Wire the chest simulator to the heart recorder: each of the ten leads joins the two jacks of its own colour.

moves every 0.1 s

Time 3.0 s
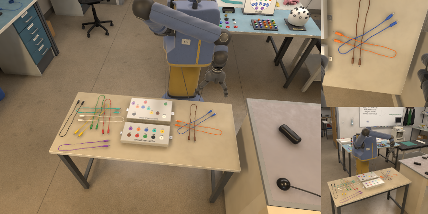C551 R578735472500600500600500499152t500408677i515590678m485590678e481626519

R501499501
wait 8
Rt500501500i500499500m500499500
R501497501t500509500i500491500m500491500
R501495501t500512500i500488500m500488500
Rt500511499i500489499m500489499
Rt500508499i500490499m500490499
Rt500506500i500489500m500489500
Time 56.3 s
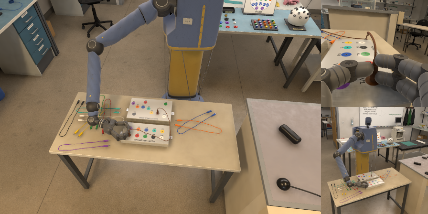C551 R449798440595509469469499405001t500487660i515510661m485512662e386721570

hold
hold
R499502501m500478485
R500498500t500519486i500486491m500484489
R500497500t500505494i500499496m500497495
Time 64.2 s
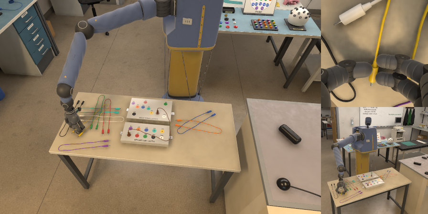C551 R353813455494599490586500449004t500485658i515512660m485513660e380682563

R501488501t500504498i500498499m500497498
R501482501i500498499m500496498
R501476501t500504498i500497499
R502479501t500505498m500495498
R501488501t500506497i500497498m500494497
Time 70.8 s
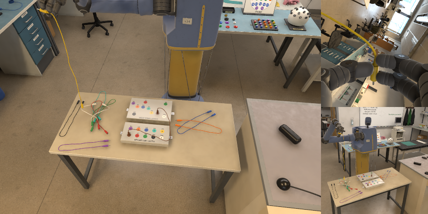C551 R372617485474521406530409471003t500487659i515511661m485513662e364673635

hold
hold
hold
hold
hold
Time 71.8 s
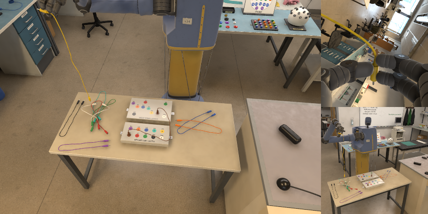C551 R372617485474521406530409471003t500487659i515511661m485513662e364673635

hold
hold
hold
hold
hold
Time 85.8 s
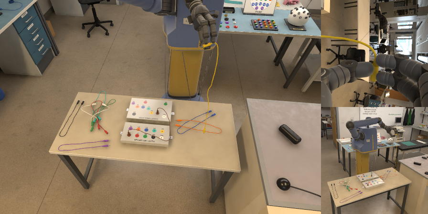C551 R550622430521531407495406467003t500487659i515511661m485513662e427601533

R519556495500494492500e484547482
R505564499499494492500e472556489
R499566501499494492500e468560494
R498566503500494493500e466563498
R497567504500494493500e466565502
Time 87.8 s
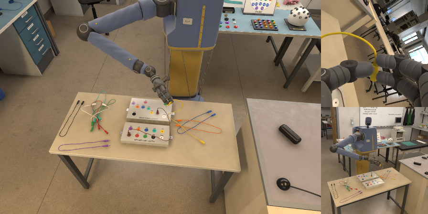C551 R515747463550520416454424455003t500487659i515511661m485513662e376692573

R460536538516504467500
R459536537517503467500
R460537537517502468500
R462539536517502470500e490494536
R463541534516502473500
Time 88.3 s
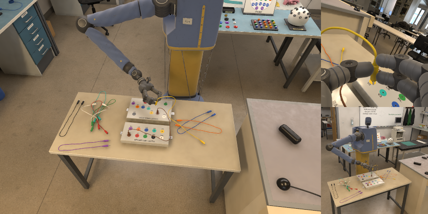C551 R493767482556516419422478442003t500487659i515511661m485513662e369692597

R469545528512502479500
R477549522508501486500
R488546513
R497536505501500498500
R501521501
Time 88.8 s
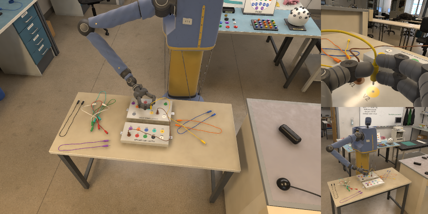C551 R484788490558514420419499441003t500487659i515511661m485513662e369699599

hold
hold
R501498501
hold
hold
hold
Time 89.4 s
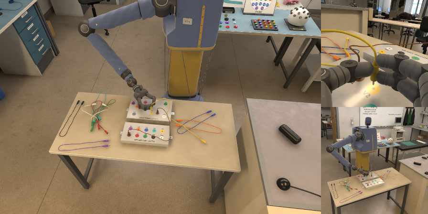C551 R485790490558514420419499442003t500487659i515511661m485513662e370700598

R500498500
hold
hold
hold
R502504500
R502509499e503505491
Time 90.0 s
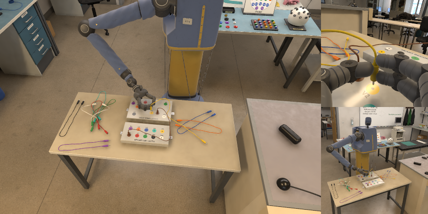C551 R484791490558514420419499442003t500487659i515511661m485513662e370700597

R503509498
R503505497
R503503498
R502503498
R502503500
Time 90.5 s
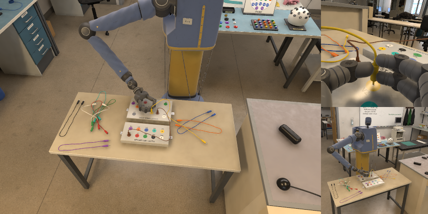C551 R485795488558514420419499441003t500487659i515511661m485513662e372703594

R501503501
R500503501
R501501501
R501500501
hold
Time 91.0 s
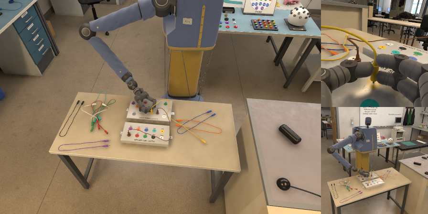C551 R485796488558514420419499442003t500487659i515511661m485514662e372703593

hold
R500502501
R500504502
R500505502
R500506502
R500507502
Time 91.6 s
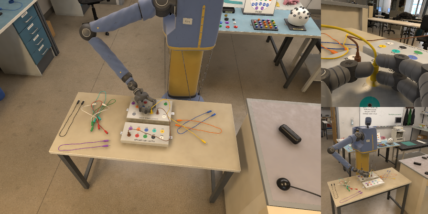C551 R485797488558513420419499442003t500487659i515511661m485513662e372704593

R500507502
R500505502
hold
hold
R500501501t500522483i500481487m500478486
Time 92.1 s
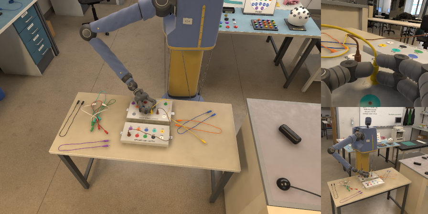C551 R485798489558513419419499442003t500487659i515511661m485513662e372705593

R500499500t500511491i500491493m500489492
R500498500t500498498i500503498m500501497
Rt500493500i500508499m500505498
Rt500492500i500509500m500506499
R501498502
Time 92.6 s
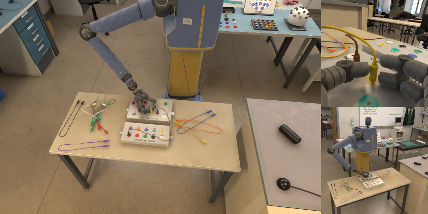C551 R485798488558514420419499442013t500482659i515517660m485517660e372705593

R500497504t500498500i500502500m500502500
R498495507
R495490509
R495483509
R498470506
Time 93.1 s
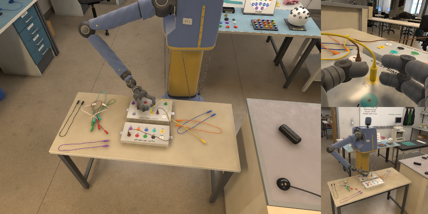C551 R483794491558514419419499442017t500479659i515519660m485519660e370701597

R504460500499500502500
R517458490497498514500e494475508
R531463481494494526500
R539474476492491537500
R538486477491488541500
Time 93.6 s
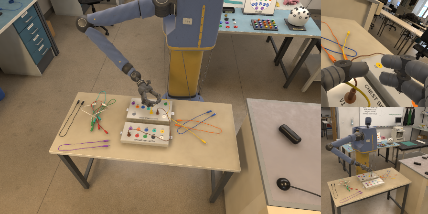C551 R495777484556529422432462437017t500479659i515519660m485519660e368692598

R536493478491485542500
R535495478492483541500e511493459
R537496478493481540500e514489449
R537496477493479540500
R537496477494476539500
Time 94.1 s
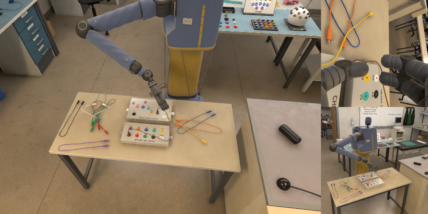C551 R514776472549556433500423436017t500479659i515519660m485519660e375688574

R537496478495475537500e532477429
R536496479496473535500e537476429
R536497479497472534500e542487432
R535498479498471532500e546497437
R536498479499470530500e550506440
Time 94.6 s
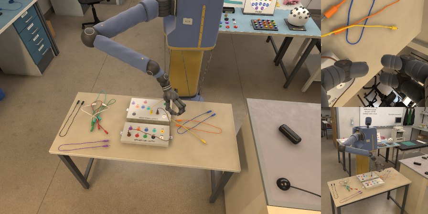C551 R532776460538578450572441463017t500479659i515519660m485519660e395681539

R536498479501468529500e554505441
R536498480502467527500e559502444
R537499480502465525500e562491447
R537501480503464524500e566483449
R536503480504464522500e567480454
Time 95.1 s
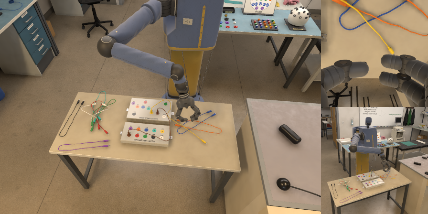C551 R550776449523593471596482520017t500479659i515519660m485519660e426678511

R535507480505464519500e569481459
R535513479506465517500
R536522479506467514500
R537527478505472511500
R532539481503484507500
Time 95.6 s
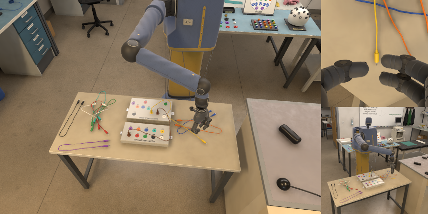C551 R568787438509599491572499569017t500479659i515519660m485519660e463673493

R526543485501494503500e542523490
R514541493e523525496
R505531498e508521500
R500518502e501516501
Re499507501
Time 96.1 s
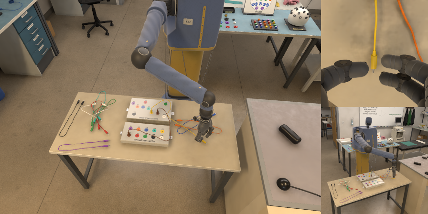C551 R573803435508599492570500571017t500479659i515519660m485519660e476683490

hold
R501500501
R501502500
R500511500500499500500
R500518501500497500500
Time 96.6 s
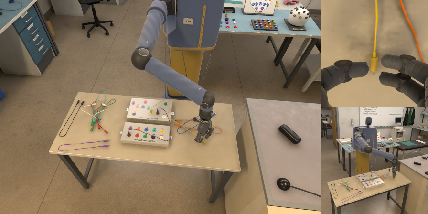C551 R573807435508599492570500572017t500479659i515519660m485519660e476684490

R501518501
R501514501
R501511501
R501507501
hold
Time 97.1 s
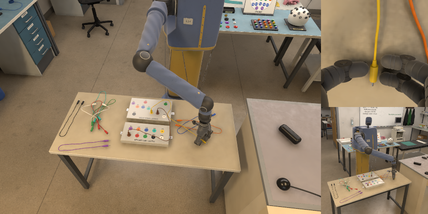C551 R573813435509599492569500573017t500479659i515519660m485519660e477689490

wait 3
R500501501
Ri500501501
R501501501
R501501501i500501502
hold
Ri500502503
Rt500504500i500498502m500496500
Rt500505500i500497502m500495500
R501501500t500505500i500496501m500495500
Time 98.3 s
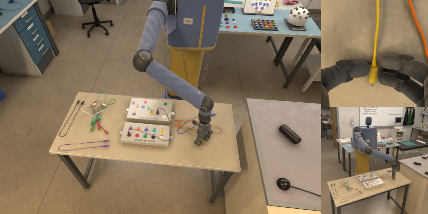C551 R573813435509599492569500573011t500482659i515516659m485516660e477689490

Rt500504500i500496501m500495500
R501501500t500501500i500497501m500498500
Rt500499500i500501502
Rt500502498i500499500m500497498
R501499501
